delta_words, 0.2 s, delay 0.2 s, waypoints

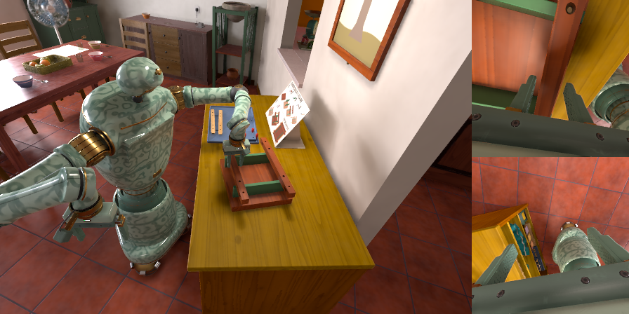R -333 621 371, 0 100 0, -100 0 -5, 110. L 40 714 807, 0 100 0, -98 0 -22, 44. Base. Camera 851, 4 64 77, 100 -6 0

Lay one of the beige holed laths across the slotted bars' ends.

R right 0 L up 24 near 1 tipaway 0 B500500500
